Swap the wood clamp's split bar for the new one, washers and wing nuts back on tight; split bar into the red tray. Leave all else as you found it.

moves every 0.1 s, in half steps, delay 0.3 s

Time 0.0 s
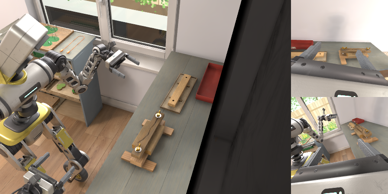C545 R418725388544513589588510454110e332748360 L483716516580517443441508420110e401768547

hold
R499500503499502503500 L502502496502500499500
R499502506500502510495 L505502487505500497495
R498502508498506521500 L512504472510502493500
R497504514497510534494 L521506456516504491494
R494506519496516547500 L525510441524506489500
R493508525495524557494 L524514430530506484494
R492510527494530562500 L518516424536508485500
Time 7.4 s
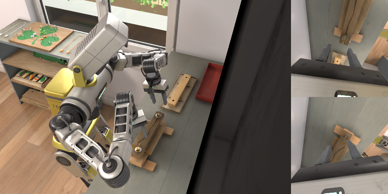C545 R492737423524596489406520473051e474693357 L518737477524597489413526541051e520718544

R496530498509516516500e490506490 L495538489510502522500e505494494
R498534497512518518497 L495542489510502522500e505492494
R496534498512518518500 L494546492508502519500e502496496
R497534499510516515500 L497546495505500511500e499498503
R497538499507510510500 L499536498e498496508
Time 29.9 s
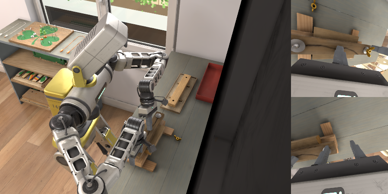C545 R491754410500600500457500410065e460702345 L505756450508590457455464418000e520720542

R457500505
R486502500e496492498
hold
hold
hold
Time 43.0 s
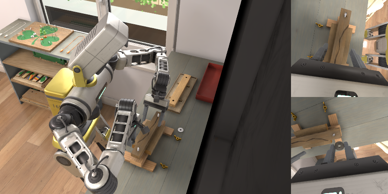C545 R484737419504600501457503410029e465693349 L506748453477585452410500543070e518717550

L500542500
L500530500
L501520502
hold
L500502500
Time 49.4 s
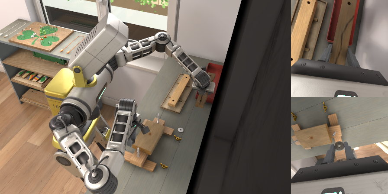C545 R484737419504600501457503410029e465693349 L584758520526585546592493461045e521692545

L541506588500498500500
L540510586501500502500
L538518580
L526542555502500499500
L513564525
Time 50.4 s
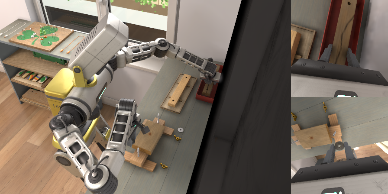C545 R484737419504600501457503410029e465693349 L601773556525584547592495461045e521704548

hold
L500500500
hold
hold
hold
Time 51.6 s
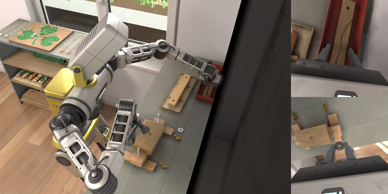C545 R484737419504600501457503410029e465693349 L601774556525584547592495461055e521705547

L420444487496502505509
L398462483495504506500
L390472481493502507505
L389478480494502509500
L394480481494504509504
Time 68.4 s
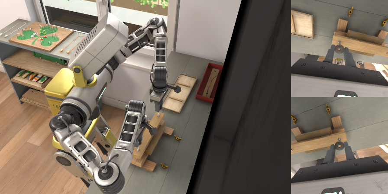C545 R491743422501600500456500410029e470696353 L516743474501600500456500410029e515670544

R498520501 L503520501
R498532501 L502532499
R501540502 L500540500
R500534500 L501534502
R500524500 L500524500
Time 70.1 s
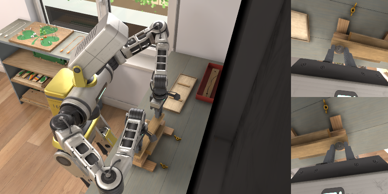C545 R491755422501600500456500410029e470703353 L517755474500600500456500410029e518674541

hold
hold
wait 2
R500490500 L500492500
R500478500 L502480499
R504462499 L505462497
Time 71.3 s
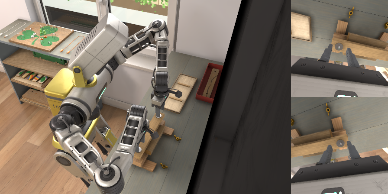C545 R494749421501600500456500410047e471699353 L519749472500600500456500410044e517673542

R577540481 L560540454
R560560485 L550562463
R539568490 L535568476
R523562494 L518562488
R511544498 L508544494
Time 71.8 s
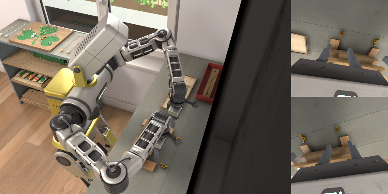C545 R516755416499600501456500410050e474701357 L537755458499600500456500410050e523676527

R506526498 L505526497
R502512499 L501512497
hold
L500500500
hold
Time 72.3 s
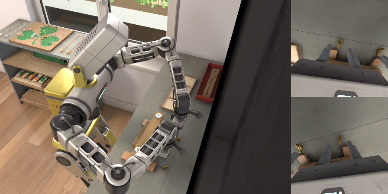C545 R521767414500600500456500410050e476708358 L541767455500600500456500410050e526685520

R500500500500502500497 L501500502500500500497
R500506500500504500500 L501506502500502500500
R500514500500508500492 L500514500500506500491
R500526500500514500500 L500526500500514500500
R500536500498516501500 L501538502500518500500
R500544500498514501500 L501544502500514500500
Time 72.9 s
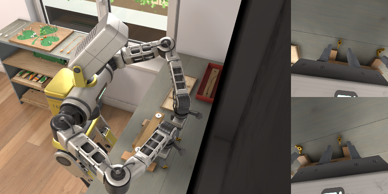C545 R521768414500600500455500411047e476709358 L541768455500600500456500410047e526685520

R502544499499508498500 L500544500
R500538500 L500534500500502500500
R500526500 L500524500e502508492
R500514500 L500514500
R500504500
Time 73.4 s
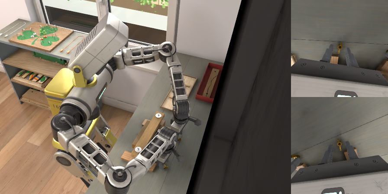C545 R521778414500600500445499416039e476714359 L541778455500600500446500416038e527691518

hold
R500498500500500500461 L500498500500500500462
hold
L500500500
R500500500
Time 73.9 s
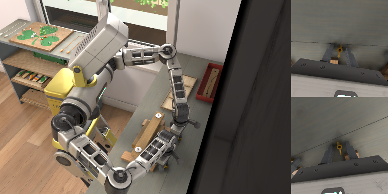C545 R521781414500600499445500416039e476715360 L541781455500600500446500416038e527692517

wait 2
R500490500 L500490500
R500476500 L500476500
R498458501 L498458501
R494440502 L497440502
R491422501 L492422506
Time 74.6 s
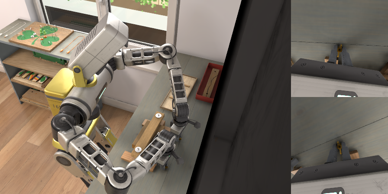C545 R521780414500600500445500416015e476715360 L541780455500600500446500416015e527692518

R488410504e500450493 L490410510
R480404506501498502500 L484404511500496500500
R473406507501492502500 L477406516500492500500e479446529
R458424510500480500500 L467424525501482502500e478450535
R446446513500470500500 L455446533501470502500
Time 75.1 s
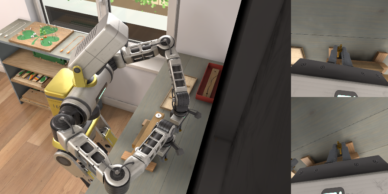C545 R519762415500600500445500417015e475706358 L540762457500600500446500416015e525682523

R444468514498466501500 L452470536500466500500
R444486514498464501500 L453486535500466500500
R444494514501464502500 L456492535501464502500
R446496513501466502500 L457494532501464502500
R453496513501470502500 L460496530500470500500
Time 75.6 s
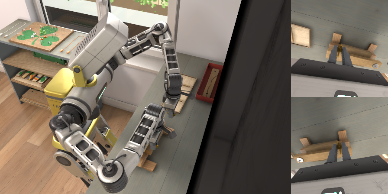C545 R507744418500600499463500407015e473697355 L530744464500600500464500407015e519671533

R461496510500474500500 L467498525500476500500
R473498507500482500500 L478498518501482502500
R483500504500490500500 L487498509501488502500
L493500505
hold
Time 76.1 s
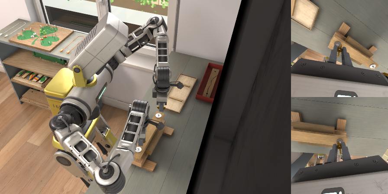C545 R494742421500600500494500400015e471697354 L518742473500600500494500400015e514668542

R500500500
hold
L500502500
R500510500 L499510498
R500520500 L499520498
R500534500500498500500 L500534500e506506491
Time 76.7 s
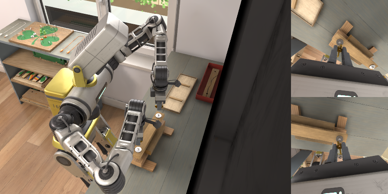C545 R491742422500600500498500400015e471697353 L517742474500600500499500400015e514667543

R500542500 L500542500
R500534500500500500500 L499534498
R500522500 L499524498
R500516500 L500516500
R500514500 L500512500
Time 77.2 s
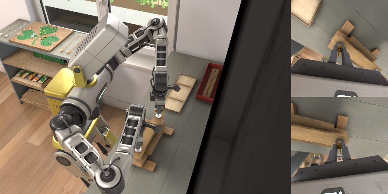C545 R491750422500600500499500400015e471701353 L516750474499600500499500400015e515669541

L500508500
hold
hold
R500500500500500500540 L500502500500500500540
R500500500500500500540 L500502500500500500540
R500500500500500500539 L500502500500500500540
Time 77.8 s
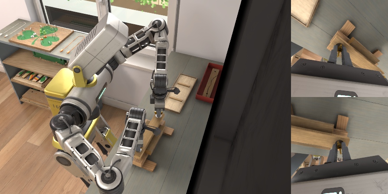C545 R491754422500600500498500400015e471703353 L516754474500600500499500400015e517671540

L500500500500500500515
hold
hold
hold
hold
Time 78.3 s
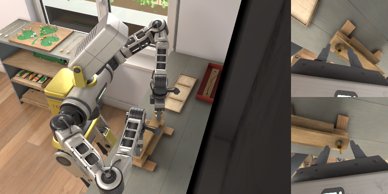C545 R491754422500600500498500400065e471703353 L516754474500600500499500400055e517671540

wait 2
R500490500 L502500499500524500500
R501478502502502499492 L502500499500548500500
R506470513505506497500 L500500500500556500500
R511470526510512493485 L499500503500554500500
R517484539516518489500 L503500508500534500500
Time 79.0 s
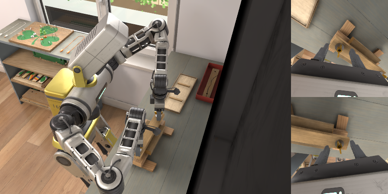C545 R491753422500600500498500400065e471703353 L517754474500600500491500400065e517671540

R522498546519524485485 L507500514e494498519
R523504547517526483500 L507498517e492498520
R522504550518526480485 L506498515497498499500e491500518
R524504549518526480500 L504500509
R522504546515524480488 L502500503500500500500
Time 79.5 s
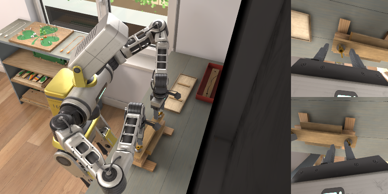C545 R495748430509599510485511402027e472701355 L517754475500600500456500410065e517673543

R520512540512522482500
R517522532510518483500
R509536520508512490500
R501544509e501526504
R498540501501502497500e497520499
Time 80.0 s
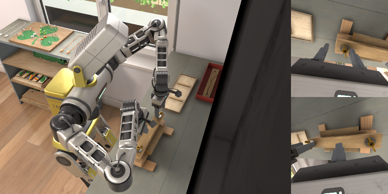C545 R501749443531593520466530411000e478705360 L518754477500600499457499410065e516673545

R499528498e496514498
R499528498
hold
hold
hold
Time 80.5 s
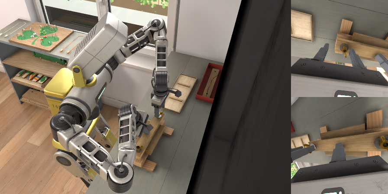C545 R502756445539590521464536414000e478710362 L518753477500600499457500410065e516673545

hold
hold
L504500499
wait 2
L503500501
hold
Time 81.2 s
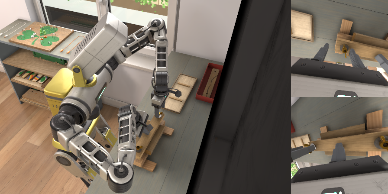C545 R502756445539590522464536414000e478710362 L518754477500600499457500410065e516673545

hold
L485500525
L472500548
L501500550
L538502537
L561502507
L563502476
L536500451
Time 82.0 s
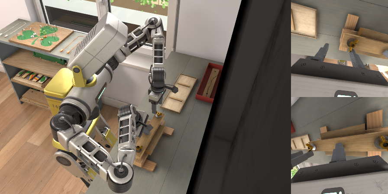C545 R502756445539589522464536414000e478710362 L516753485500600499457499410066e512675554

L497502443
L462502466e509482467
L440502498
L448500531
L471502554
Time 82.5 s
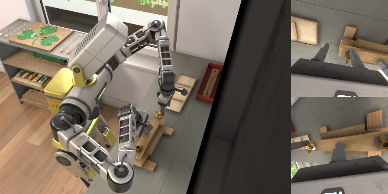C545 R502756445539590521464536414000e478710362 L525754479500600500457500410065e516675546

L515502550
L550502531
L563502493
L556502461
L524500447
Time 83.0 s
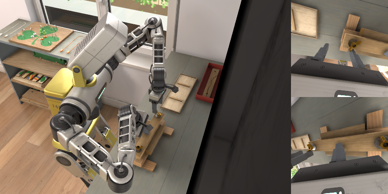C545 R502756445539590522464536414000e478710362 L517754486500600499457499410066e511676555

L482502449e519484450
L451500478e502482479
L437500512e487488514
L456502542
L488502557
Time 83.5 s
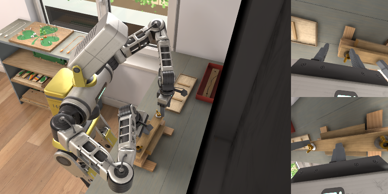C545 R502756445539590521464536414000e478710362 L524754478500600500457500410065e516675546

L531502542
L560502517
L562502481
L545502452
L506502445
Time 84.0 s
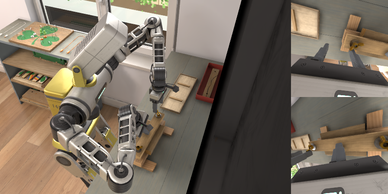C545 R502756445539590521464536414000e478710362 L518754487500600499457499410066e511676555

L467502459e512480460
L444502493e495484493
L441500526
L466502550
L506502554
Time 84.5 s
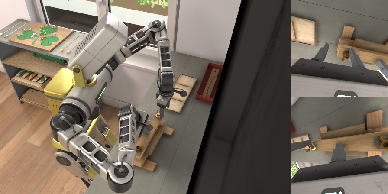C545 R502756445539590521464536414000e478710362 L523754478500600500457500410065e516674545

L542502532
L564502502
L558502467
L533502446
L488502450e519482450
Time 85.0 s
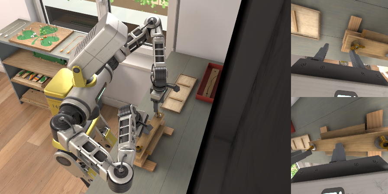C545 R502756445539590521464536414000e478710362 L519754487500600499457499410066e511676555

L454502471
L443500505
L447502536
L480502552
L522502550
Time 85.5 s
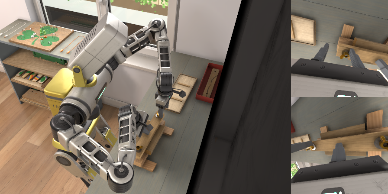C545 R502756445539590522464536414000e478710362 L522754477500600500457500410065e516673545

L554502521e497528524
L567502488
L548502460
L516502443
L474502459
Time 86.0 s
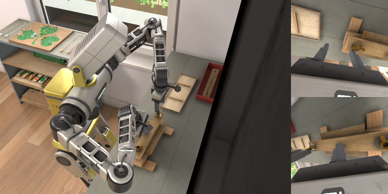C545 R502756446539590521464536414000e478710362 L520754487500600499456499410066e512677555

L450500481
L461500496
hold
L498502501
hold
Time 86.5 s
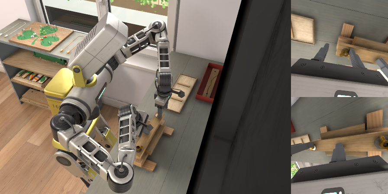C545 R502756446539590522464536414000e478710362 L521754477501600500457500410065e517676546

hold
hold
R499520498 L503490501
R499506498 L501478497500500500490
R497482492497500507500 L494468485492500498500
R493458483496500508522 L485466467484500499479
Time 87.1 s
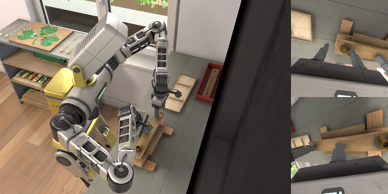C545 R502756446539590522464536414000e478710362 L518754477500600499457499410066e517676546

R484456463491500516500 L474480445476500497500e500488493
R472472439485498525530 L466498429469500494480
R467484428483498529500 L463506421465500492500
R467490428484500530518 L464508423465500495486
R468494429484500530500 L470514436471500496500
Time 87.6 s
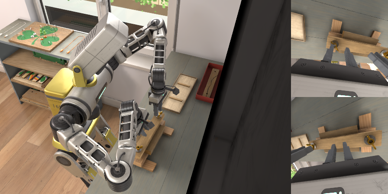C545 R500749439529594517460528412036e477705360 L514747468502599485457488411020e515674546

R470500436484500526505 L476524451476500497500
R478516454488500518500 L485538474484500499500e513520484
R486534473494500512500e489508491 L494546492
R494536487496500505500 L497540499
R501526497 L498528501
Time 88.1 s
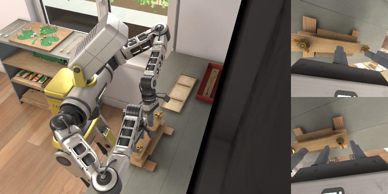C545 R491747421504600502457504410065e468701351 L506752451507591459456466417000e520677539

R502516499 L499528503
R502506499
hold
hold
hold
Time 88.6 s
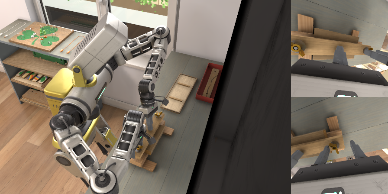C545 R490754418500600500457500410065e467703350 L505756450508590457455464418000e521680538

hold
hold
R504502499
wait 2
R502500499
hold
R511500485
R530500462
R519502450
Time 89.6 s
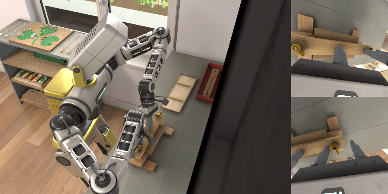C545 R490754418500600500457500410065e467703350 L505756450508590457455464418000e521680538

R483502451
R453502474
R439502510 L499528503504500502500
R454502539
R485500556
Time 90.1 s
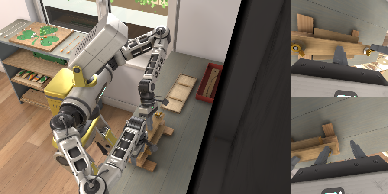C545 R490754409501600500457501410066e459703345 L505756450508590457455464418000e521680538

R526500545
R557502519
R562502484501500502500
R548502453
R511502446
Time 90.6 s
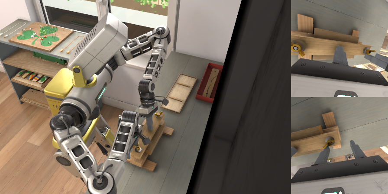C545 R486754418500600500457500410065e465704349 L505756450508590457455464418000e521680538

R469500458e448490468
R447500486
R440502522
R462502548
R501502555
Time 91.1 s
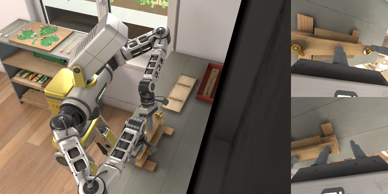C545 R489754409500600500456500410066e458703344 L505756450508590457455464418000e521680538

R539502536
R564502505
R558500472
R533500446
R494502449
